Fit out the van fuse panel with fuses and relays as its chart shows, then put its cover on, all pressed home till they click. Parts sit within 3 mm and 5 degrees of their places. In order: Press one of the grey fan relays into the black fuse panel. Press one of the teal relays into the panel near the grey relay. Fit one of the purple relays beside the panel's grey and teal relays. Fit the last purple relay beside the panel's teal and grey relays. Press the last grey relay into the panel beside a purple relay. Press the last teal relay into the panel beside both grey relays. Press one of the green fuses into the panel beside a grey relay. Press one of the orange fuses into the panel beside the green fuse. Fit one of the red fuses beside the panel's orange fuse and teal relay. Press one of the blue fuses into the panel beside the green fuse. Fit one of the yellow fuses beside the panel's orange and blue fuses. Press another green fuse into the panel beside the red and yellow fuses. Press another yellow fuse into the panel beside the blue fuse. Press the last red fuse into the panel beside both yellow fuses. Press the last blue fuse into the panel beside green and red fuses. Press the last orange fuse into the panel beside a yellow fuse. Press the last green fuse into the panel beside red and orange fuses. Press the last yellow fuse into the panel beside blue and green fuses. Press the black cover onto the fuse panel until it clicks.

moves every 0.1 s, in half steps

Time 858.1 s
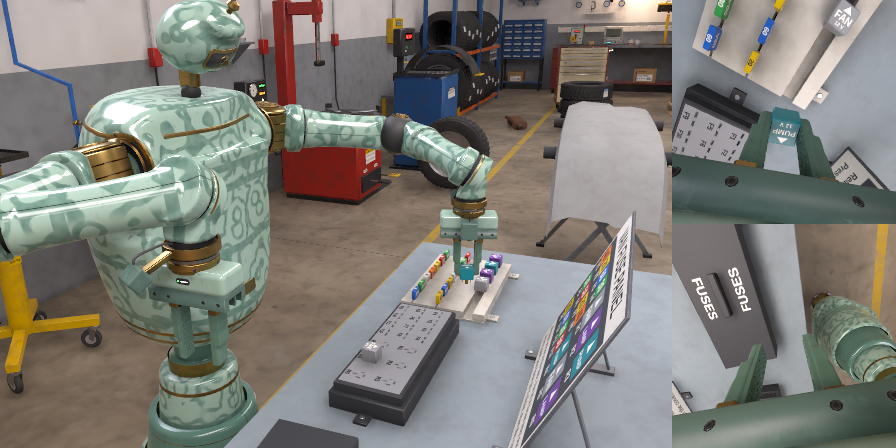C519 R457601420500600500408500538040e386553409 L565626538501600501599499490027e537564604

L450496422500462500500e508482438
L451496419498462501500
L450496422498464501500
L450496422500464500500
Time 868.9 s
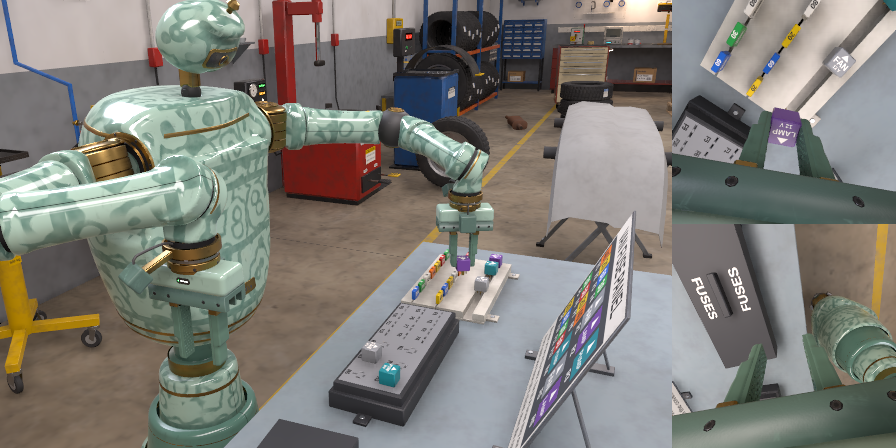C519 R457601420500600500408500538040e386553409 L564625548500600502600500503027e535562614

L429496406498462501500
L430496407498462501500
L430496407500462500500
L429496406500462500500
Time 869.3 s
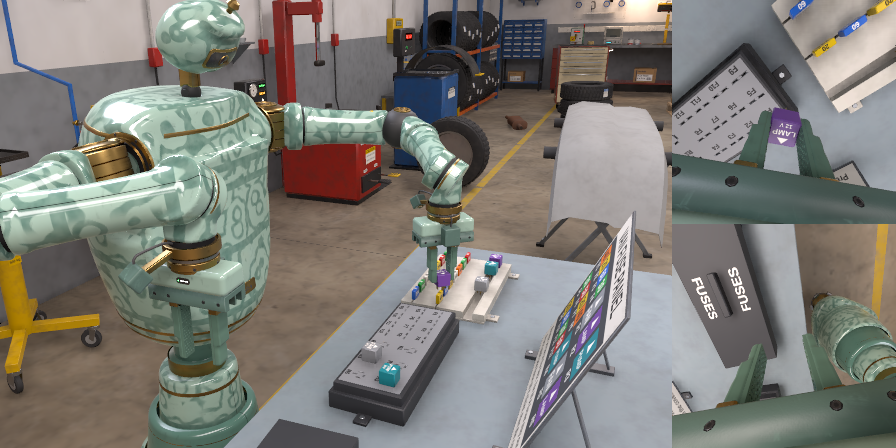C519 R457601420500600500408500538040e386553409 L550625528500600502595499530027e537560600

L429496406500462500500
L430496407498462501500
L432496407498462501500
L432496407498462501500
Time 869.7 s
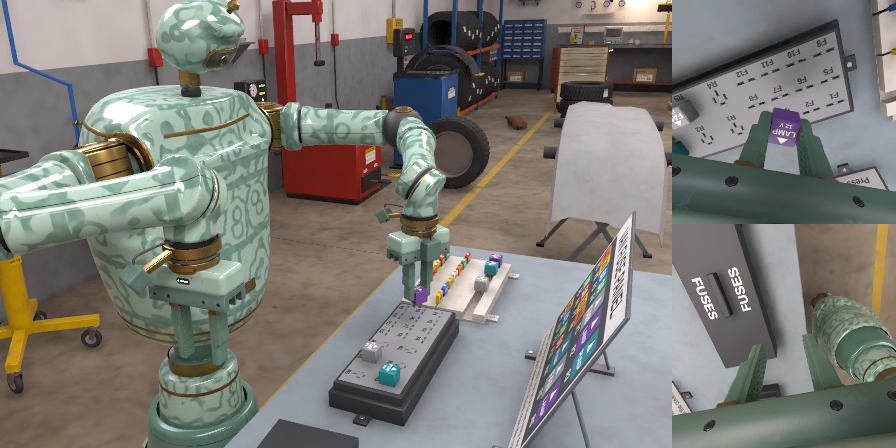C519 R457601420500600500408500538040e386553409 L536624508500600502583499555027e537557581

L432496407500462500500
L430496407499462498500
L430496407499462498500
L429496406497462499500
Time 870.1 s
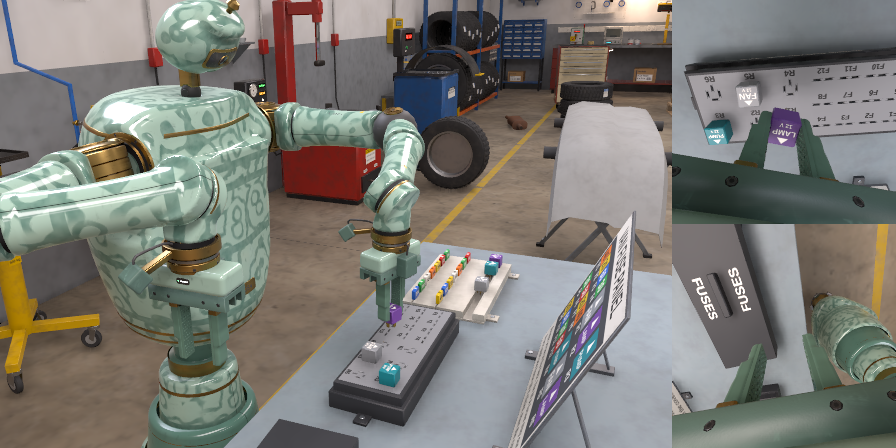C519 R457601420500600500408500538040e386553409 L522624489500600502565499576027e530554560

L433500408498462501500
L440516418498464501500
L449532434497470499500
L468546458497480499500
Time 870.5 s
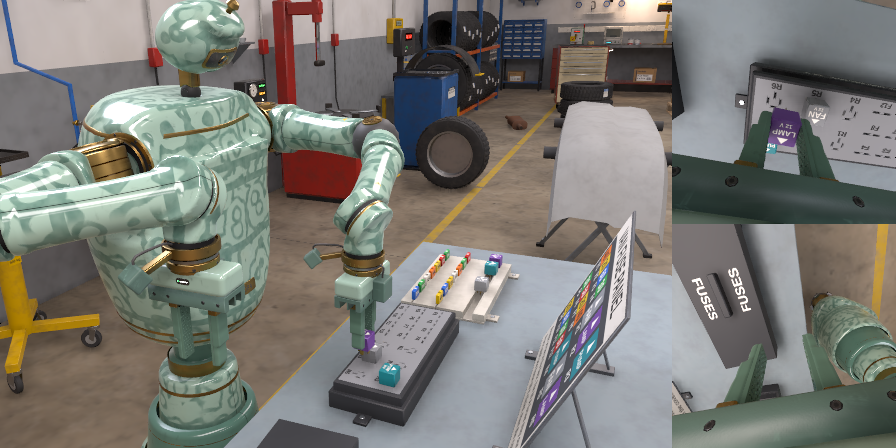C519 R457601419500600500408500538040e386553409 L510628473500600501545499589027e520556543

L486550480497490499500
L498532496
hold
L501500502500500500500
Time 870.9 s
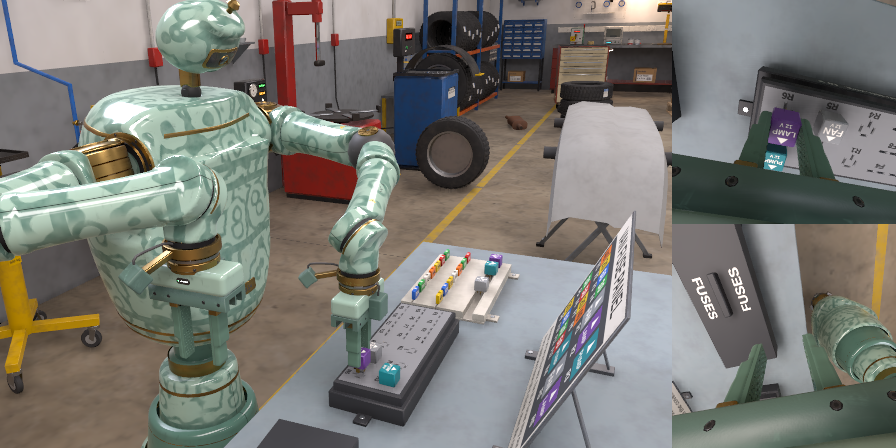C519 R458601420500600500408500538040e386553409 L509634471500600500543500590027e517561540

hold
hold
L501500502
hold
L501500502
L501500502
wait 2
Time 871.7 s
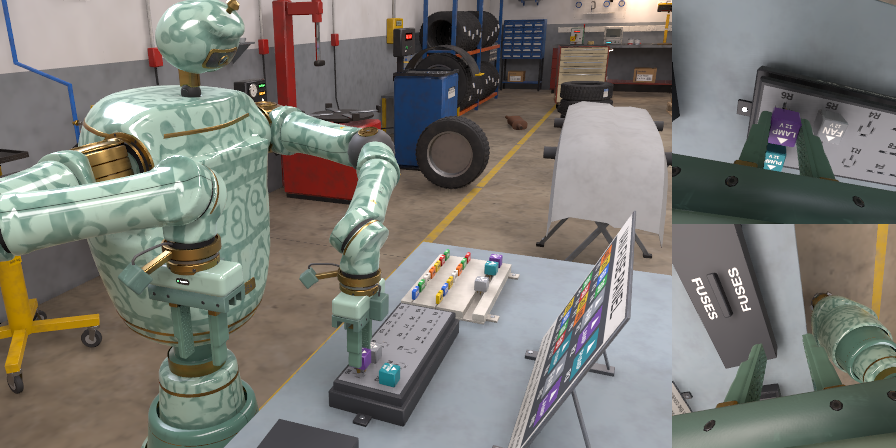C519 R457601420500600500408500538040e386553409 L509634471500600501543500590027e517561540

hold
L498502501
L496504500
L496506500
L498506501
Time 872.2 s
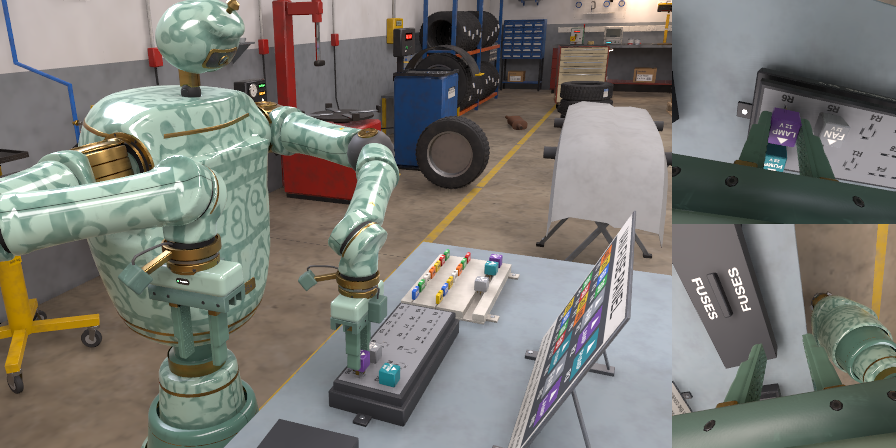C519 R457601420500600500408500538040e386553409 L509635471500600501543499590027e517561540

L498508501
L498510501
L500514500
L499518503
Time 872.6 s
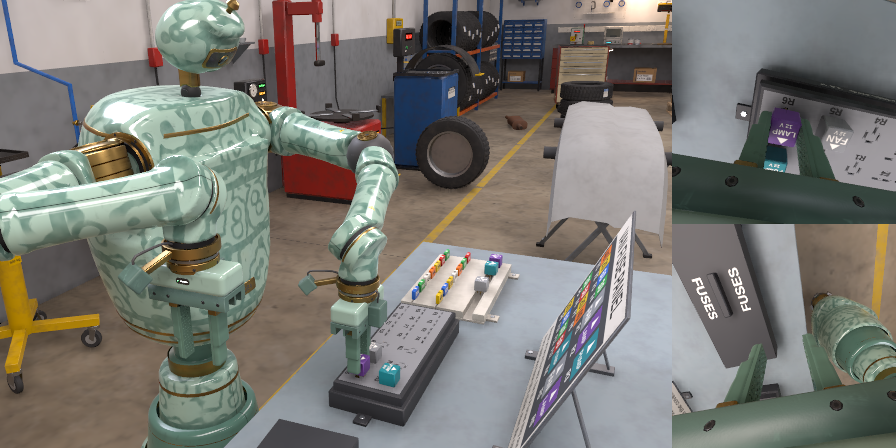C519 R457601420500600500408500538040e386553409 L509637471500600500543500590027e517563540

L499522503
L499526503
hold
L499512503
L499504503
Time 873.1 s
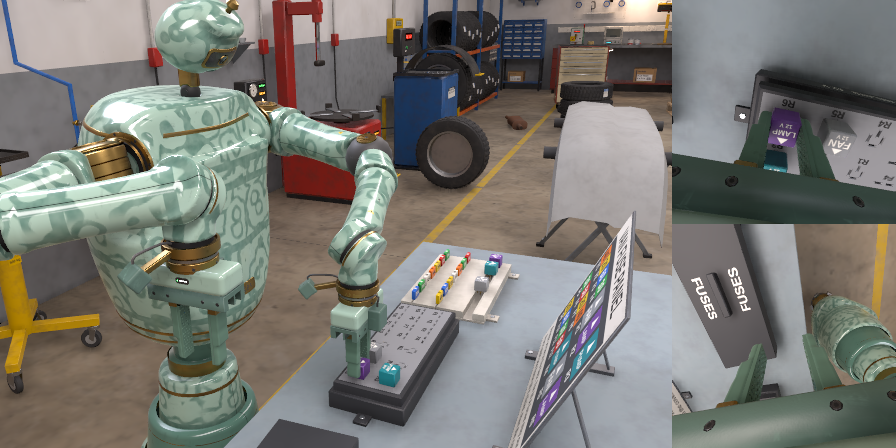C519 R457601420500600500408500538040e386553409 L509639471500600500543500590027e516564540

L499498503
L499496503
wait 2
L498498501500500500500
hold
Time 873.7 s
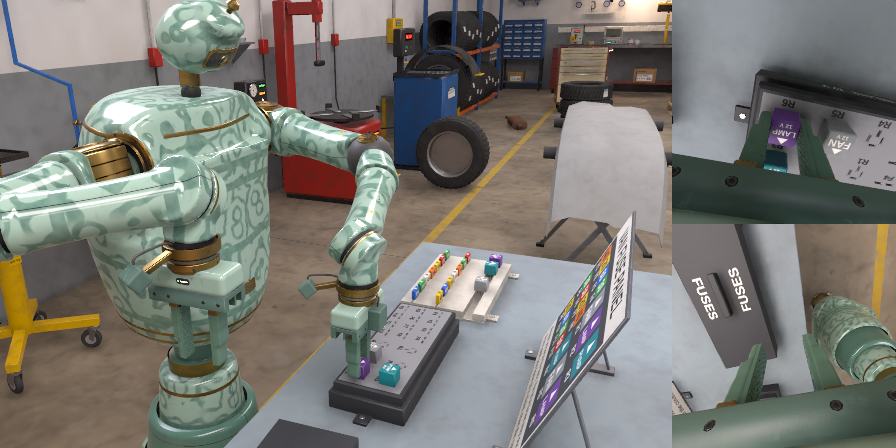C519 R457601419500600500408500538040e386553409 L509639471500600500543500590027e516564540

hold
hold
L499498503500500500510
hold
hold
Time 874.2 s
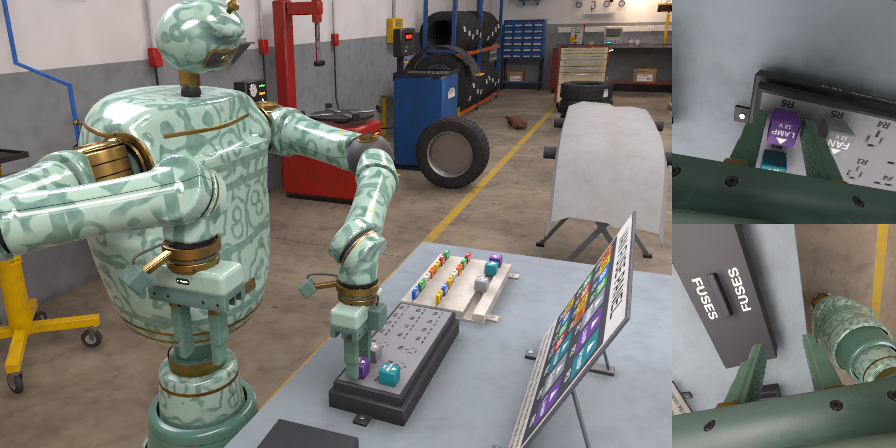C519 R457601420500600500408500538040e386553409 L509639472500600500543500590037e517564540

L500500500
L501490502
L503462505
L512442519500504500500
L530446543500512500500
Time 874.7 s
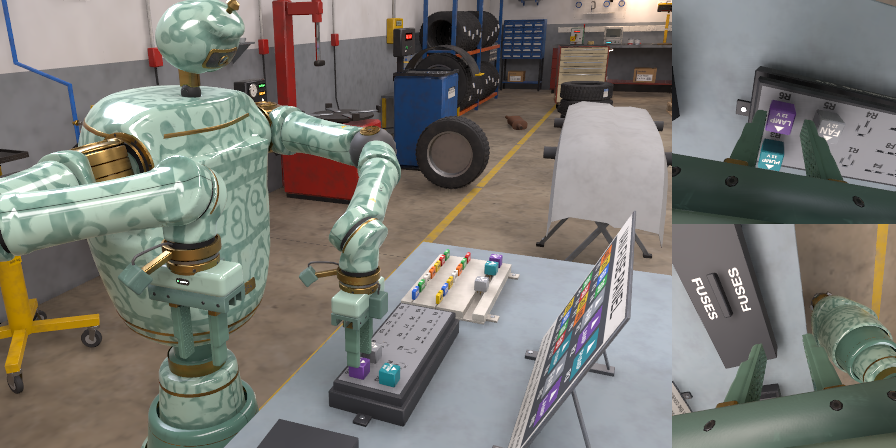C519 R457601419500600500408500538040e386553409 L509632473500600500544500590037e519559542

L548462570503522501500
L560482586501530502500
L564494593500532500503
L566502597502534499500
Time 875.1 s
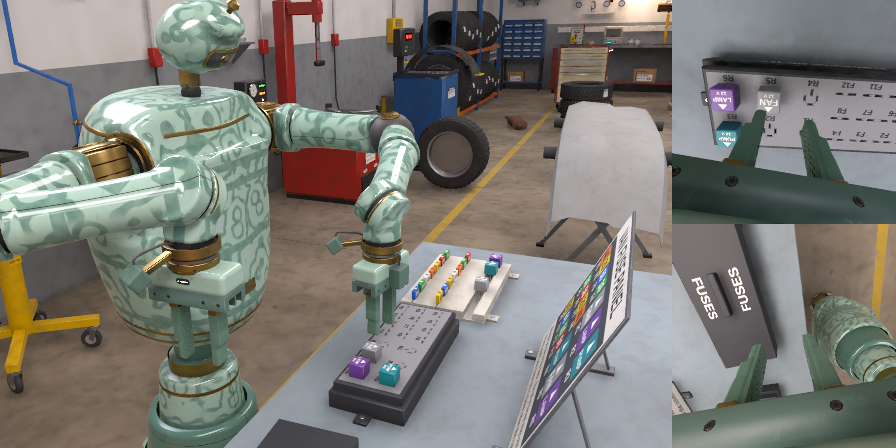C519 R458601420500600500408500538040e386553409 L521627489500600500560500580040e530556559

L566504599502534499500
L567504601503534501500
L567504601501534502500
L567504601500534500500
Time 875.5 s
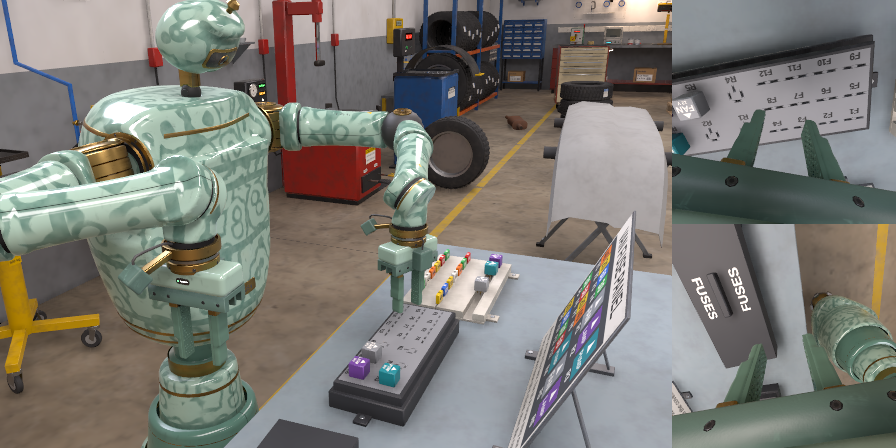C519 R457601420500600500408500538040e386553409 L534628509500600500577500563040e536558579

L567504601502534499500
L566504597502534499500
L565504595502534499500
L566504597502534499500
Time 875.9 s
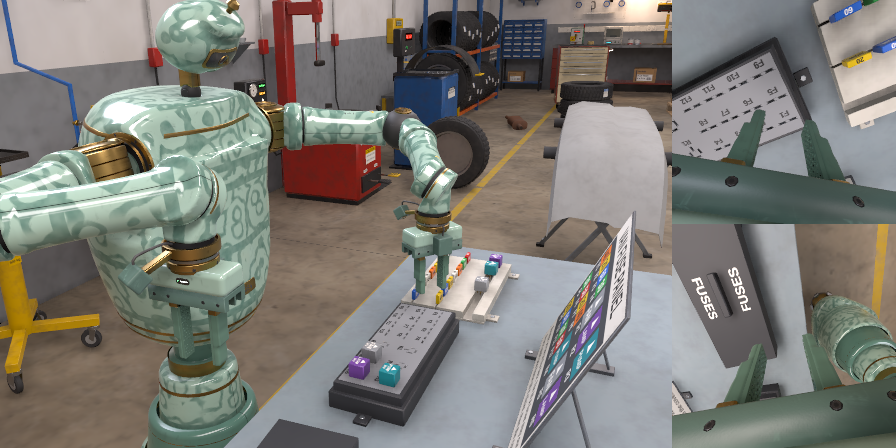C519 R457601420500600500408500538040e386553409 L548629529500600500591499542040e537560599

L566504597500532500500
L567504596500532500500
L567504596502534499500
L565502595502534499500
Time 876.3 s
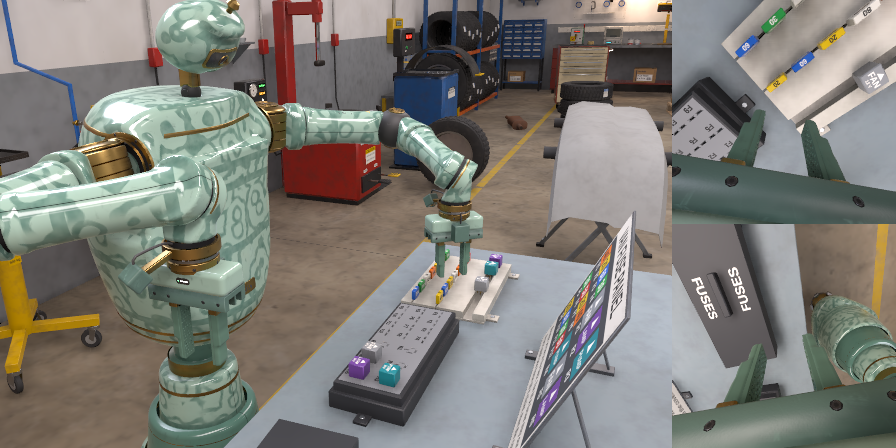C519 R457601420500600500408500538040e386553409 L562629550500600500598500519040e534562615

L566502597500534500500
L566502597500534500500
L566504597502534499500
L566502597501534497500
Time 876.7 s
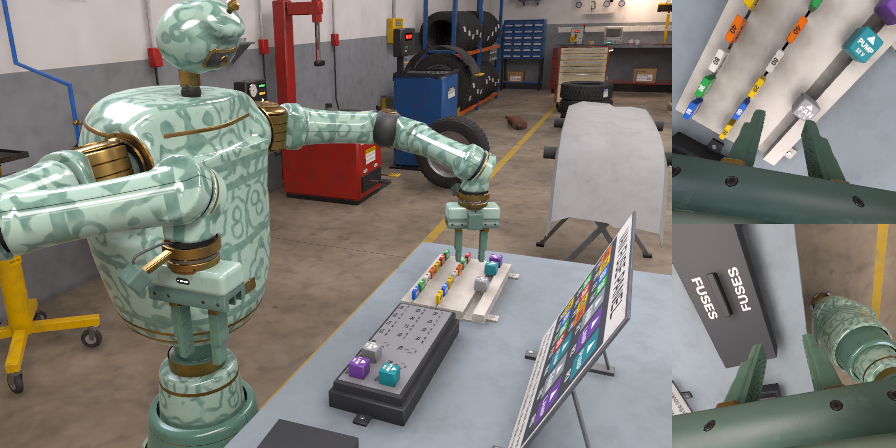C519 R457601420500600500408500538040e386553409 L576630570500600501600500495040e531564625

L566502597499534498500
L566502597500534500500
L564506593502532499500
L563514587501532497500
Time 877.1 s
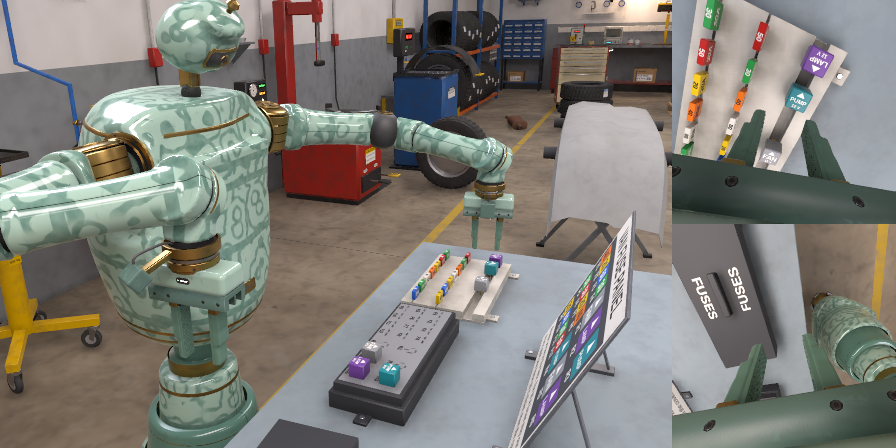C519 R457601420500600500408500538040e386553409 L589631590499600500596501471040e529566628

L552524575501528497500e506510486
L534538550501518497500
L520538526501510497500
L506524508
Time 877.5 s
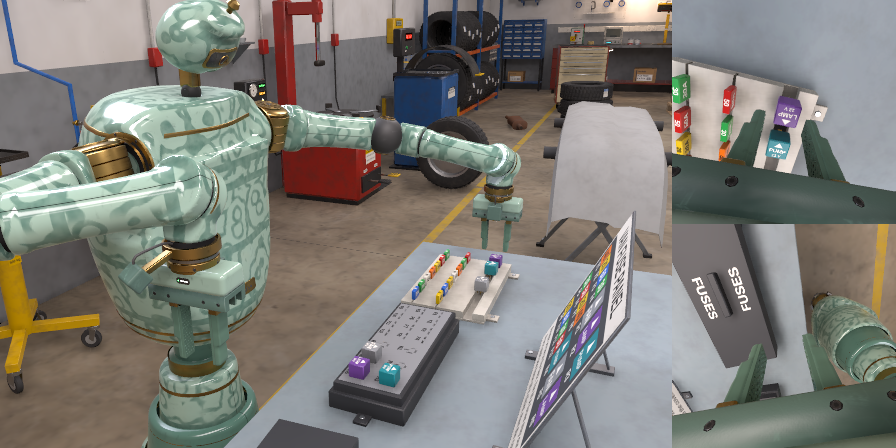C519 R457601420500600500408500538040e386553409 L597638602500600501591500458040e530569625

L502508499
L499500498
hold
hold
hold
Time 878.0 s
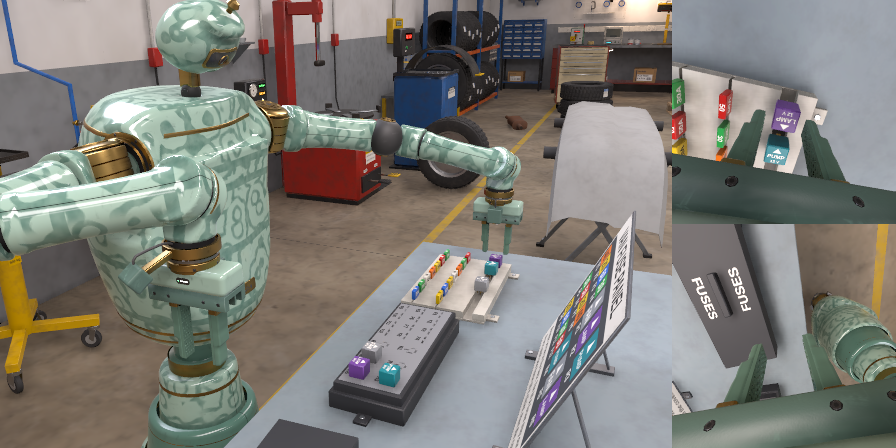C519 R457601420500600500408500538040e386553409 L597639602501600501591500457040e530570625

L499498498
L498498496
hold
hold
hold
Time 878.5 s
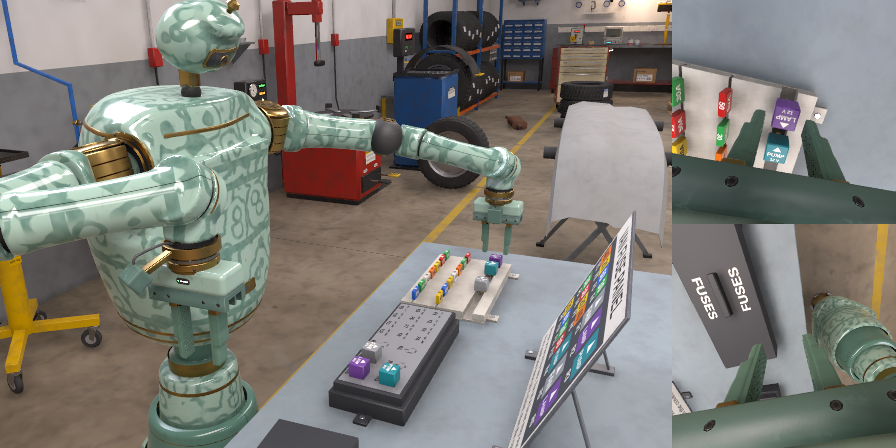C519 R457601420500600500408500538040e386553409 L597639601501600501591500458040e530569625

L503512501
L503524501
L503530501
L501526502
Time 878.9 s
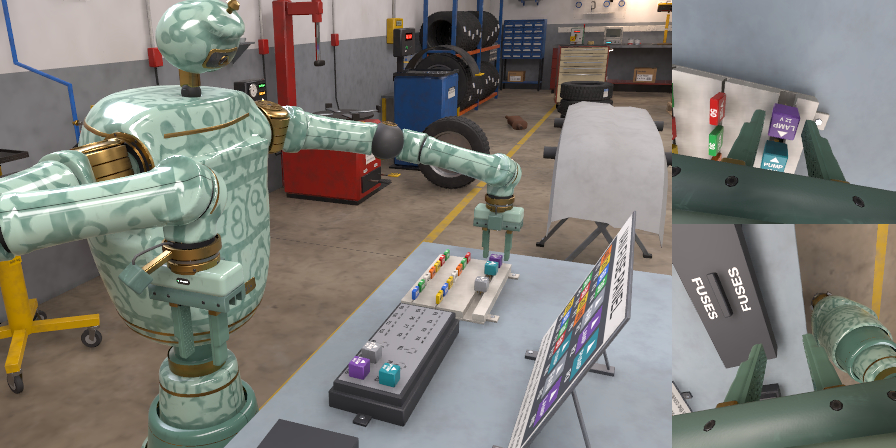C519 R458601420500600500408500538040e386553409 L598643601500600501591500458040e530572623

L500518500500500500500
L497512499
hold
hold
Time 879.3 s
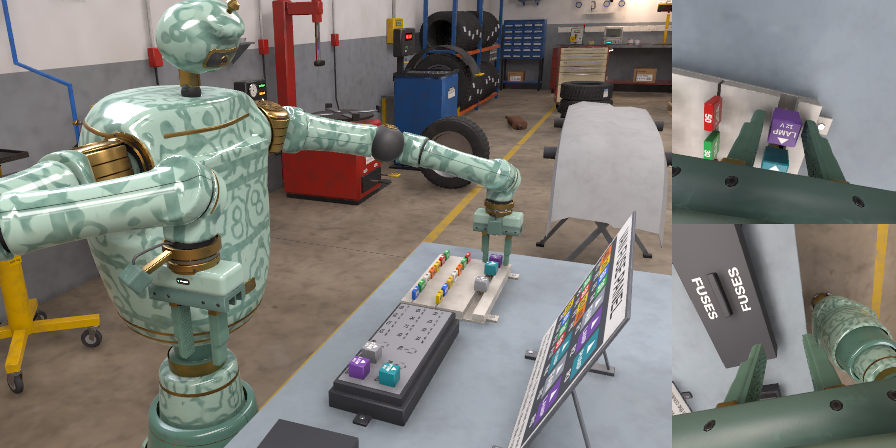C519 R457601420500600500408500538040e386553409 L597646601500600501590500457040e530573622

hold
L500498500500500500460
hold
hold
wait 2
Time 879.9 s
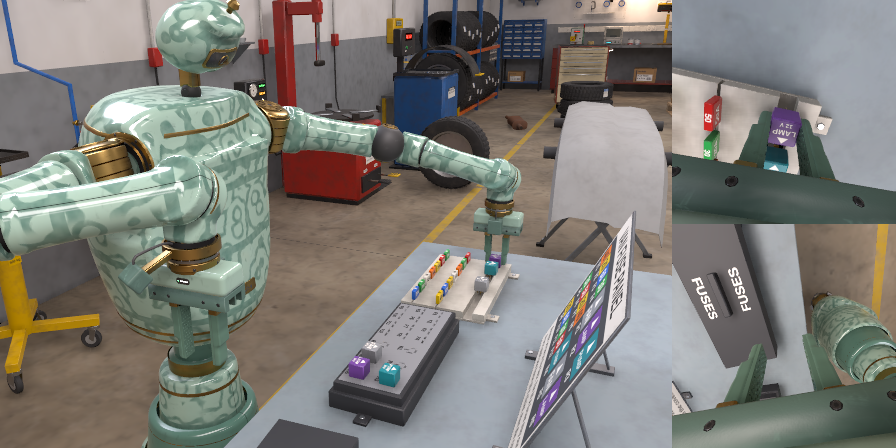C519 R457601420500600500408500538040e386553409 L598646601500600501590500457027e530573621

hold
L500484500
L500458500
L496434496500496500500
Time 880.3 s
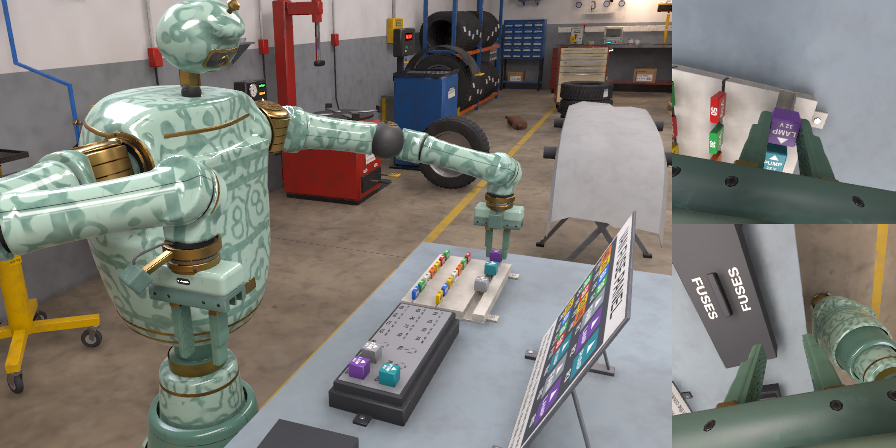C519 R458601420500600500408500538040e386553409 L598640601501600501591500458027e530571623

L488424484500490500500
L477428462501482502500
L464444440501476502500e499468512
L453464418499470503500e500474504
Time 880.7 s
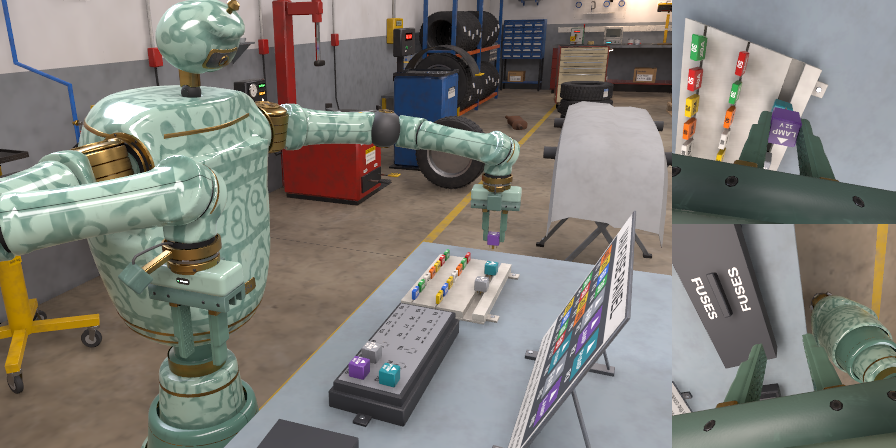C519 R457601420500600500408500538040e386553409 L592627592501600501596499471027e530565627

L443480408499466503500
L440490400499464503500
L440496400500464500500
L441498398500464500500
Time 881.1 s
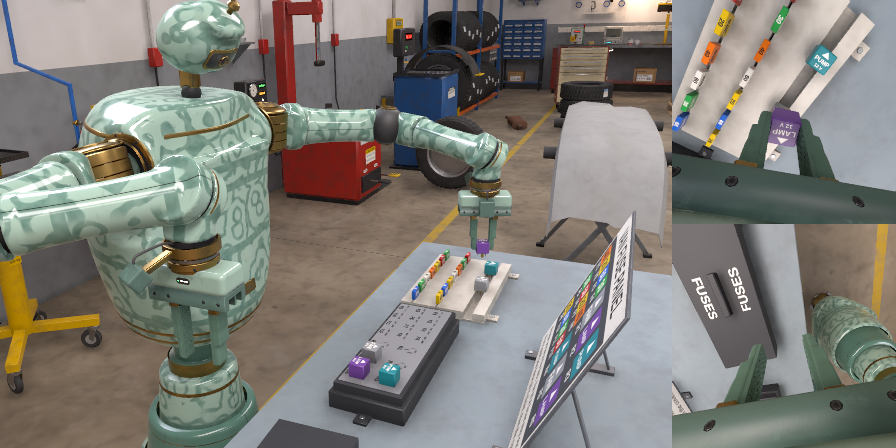C519 R457601420500600500408500538040e386553409 L581625572501600501600499496027e531562624

L442498399499466503500
L441498398499466503500
L440498400500464500500
L440496400500464500500
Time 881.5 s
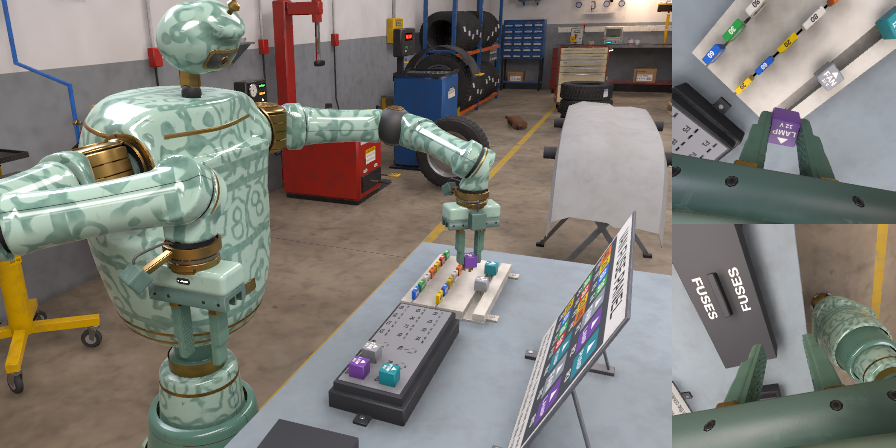C519 R458601420500600500408500538040e386553409 L569625551500600502598499521027e535561615

L440496400498464501500e515484435
L442496399498466501500
L442496399500466500500
L441498402500466500500
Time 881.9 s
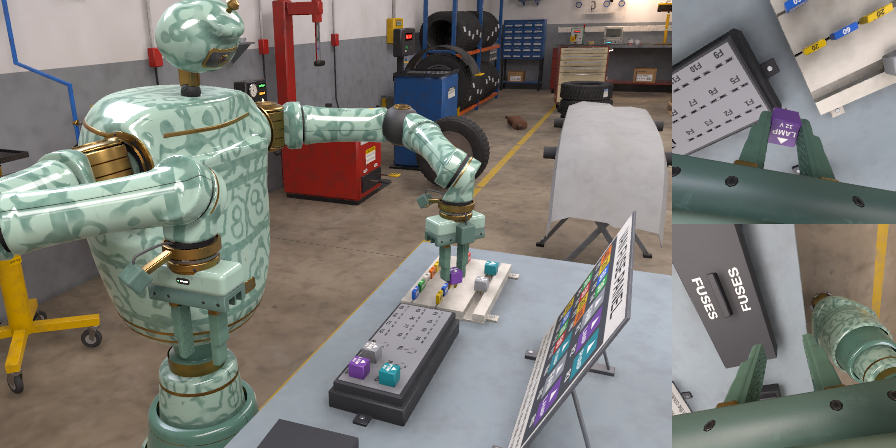C519 R457601420500600500408500538040e386553409 L557625530500600502589499545027e537558600

L442496401498464501500
L442498401498464501500
L442496401500466500500
L441496402499466498500
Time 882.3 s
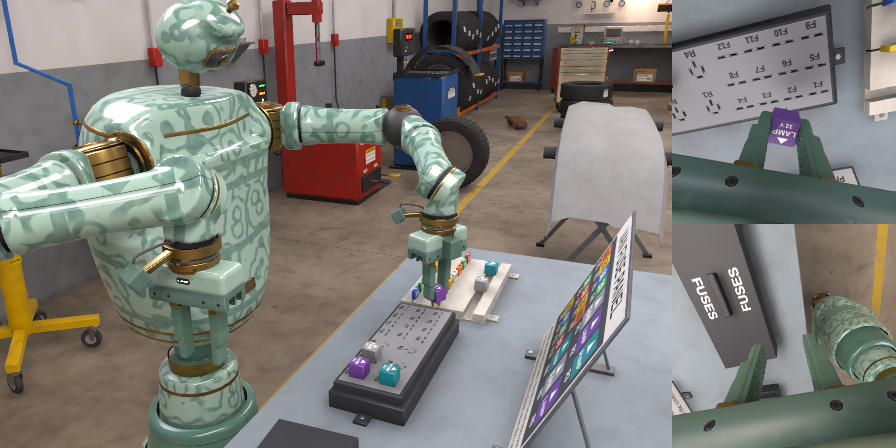C519 R458601420500600500408500538040e386553409 L545624509500600502575499566027e537556581

L440496400499464498500
L442498401498464501500
L442498401498466501500
L447508410499468498500
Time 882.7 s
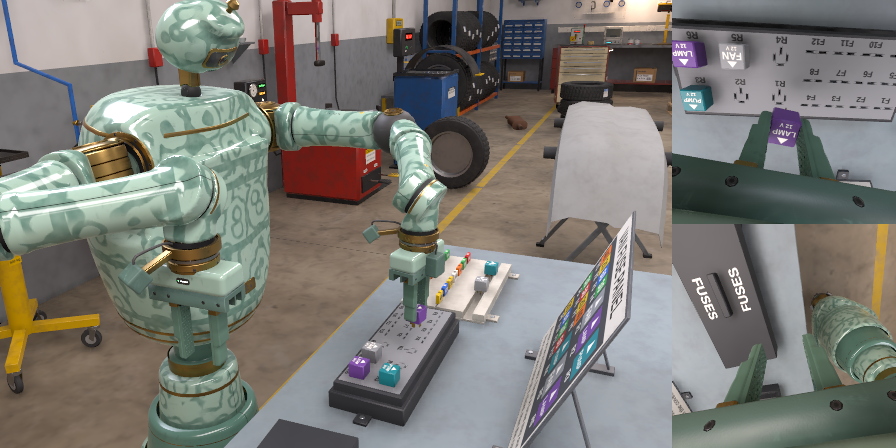C519 R458601420500600500408500538040e386553409 L533624488499600501556499583027e530555561

L452524421499470498500
L465540443497476499500
L482550469497486499500
L496542491
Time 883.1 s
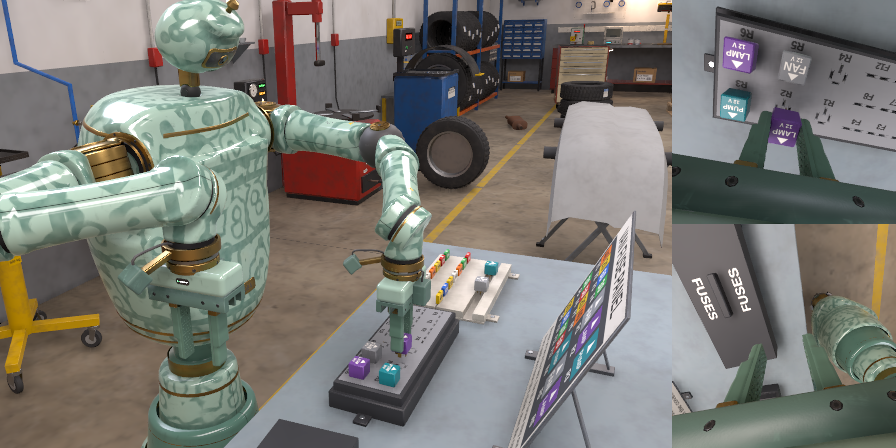C519 R457601419500600500408500538040e386553409 L527633478500600501543499590027e523559548

L500522500
hold
L501500502
L501500502500498500500
hold
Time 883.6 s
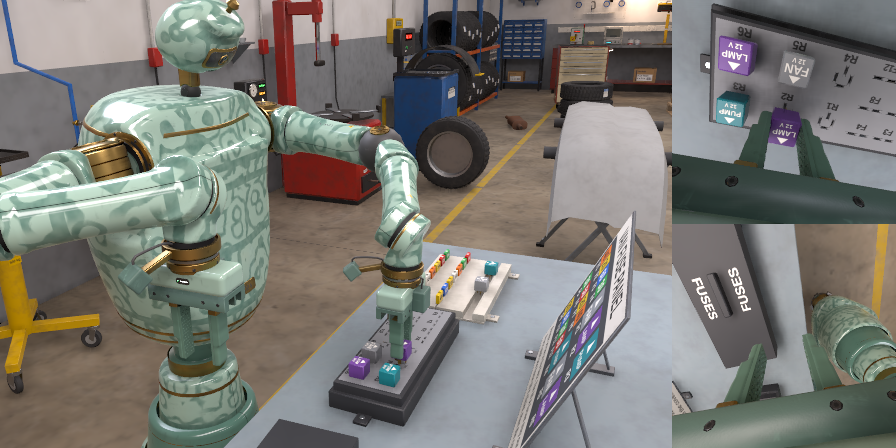C519 R457601420500600500408500538040e386553409 L527634478500600501543500590027e523562547

L500498500500500500500
L500500500
L497506499501500502500
L498512501
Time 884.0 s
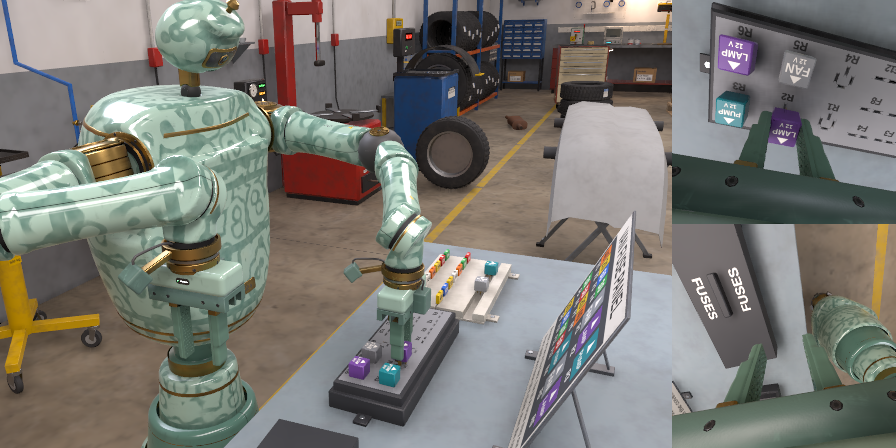C519 R457601420500600500408500538040e386553409 L527635478499600501543499590027e522562547

L498512501
L500514500
L500516500
L500520500
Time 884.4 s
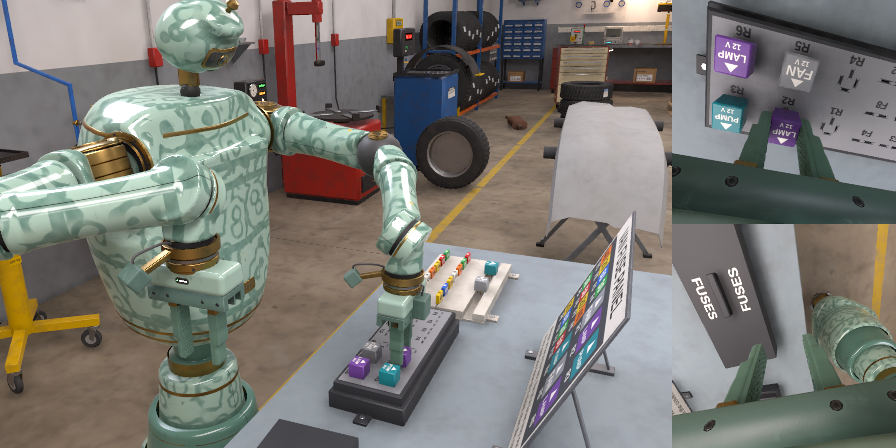C519 R457601420500600500408500538040e386553409 L527637478499600501543500590027e522564547

L500524500
L500524500
hold
L501508502
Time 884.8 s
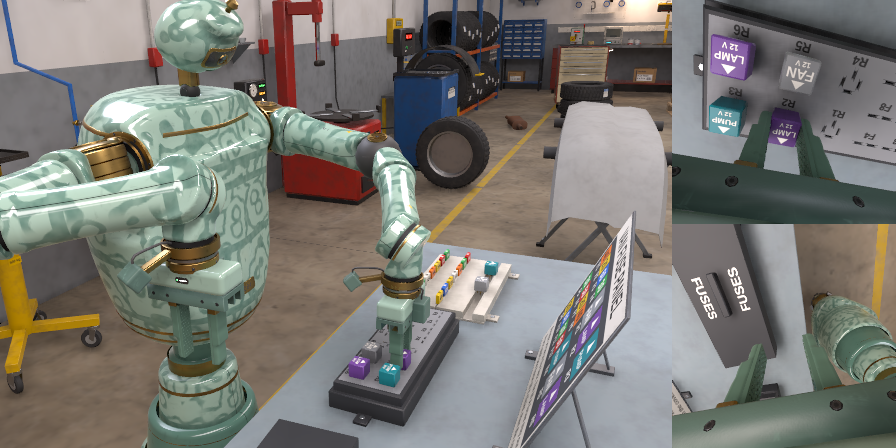C519 R457601420500600500408500538040e386553409 L527639478500600501543499590027e521565546

L501500502
L501496502
R500498500
hold
hold
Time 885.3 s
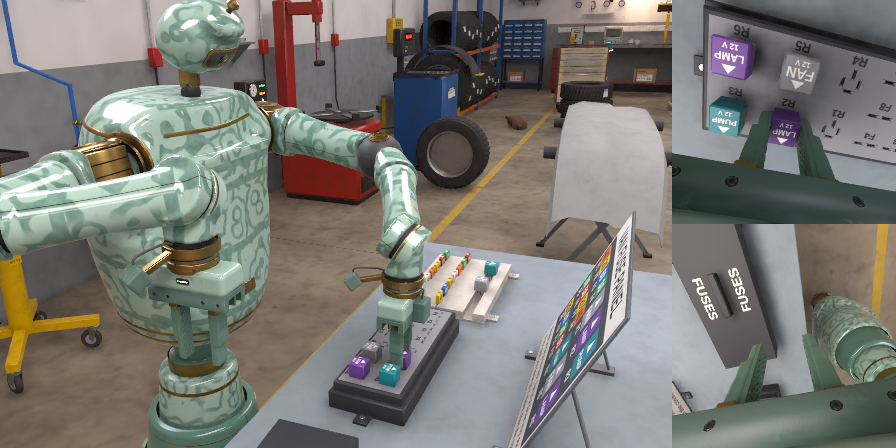C519 R457601419500600500408500538040e386553409 L527639478499600501543500590027e522565547

hold
L500496500500500500510
hold
hold
hold
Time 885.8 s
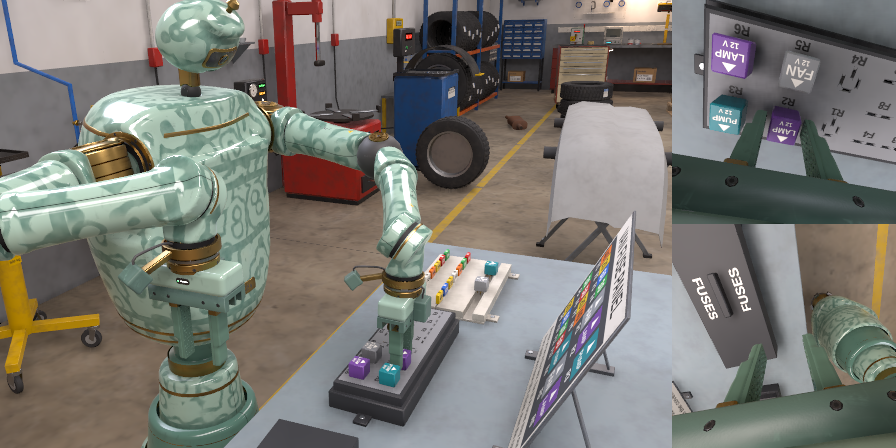C519 R457601419500600500408500538040e386553409 L527638478499600501543500590037e522565547

L499486503
L503460505
L513446522500506500500
L527452545500520500500e533460549
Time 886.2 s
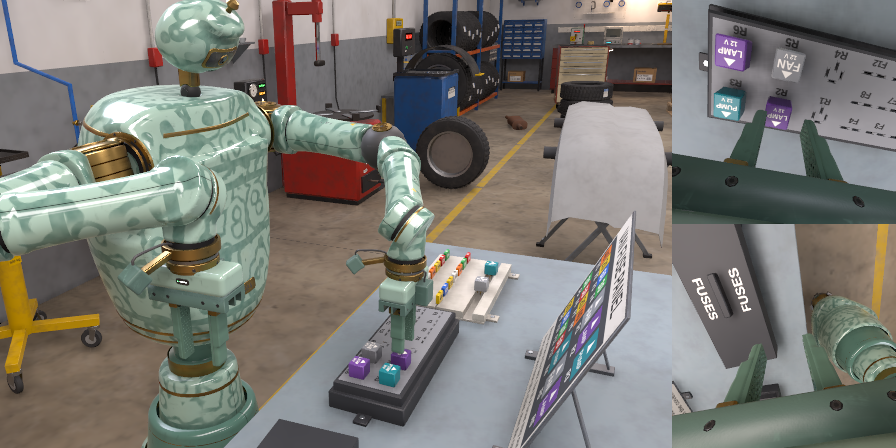C519 R457601419500600500408500538040e386553409 L529631480499600501546500589037e524560549

L539466566500530500500
L546482575500536500500
L548496579500538500503
L546504580501540502500
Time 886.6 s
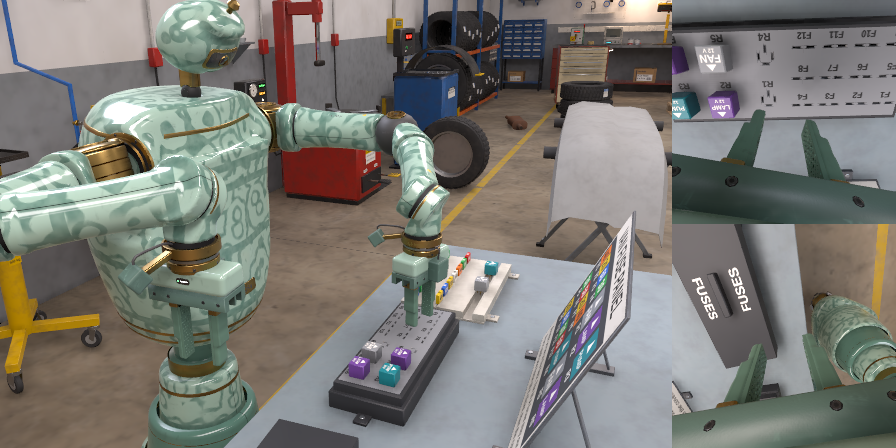C519 R457601419500600500408500538040e386553409 L538628496500600500567500574040e532557564

L548504579503540501500
L548502579502540499500
L546504580500538500500
L545504578500538500500
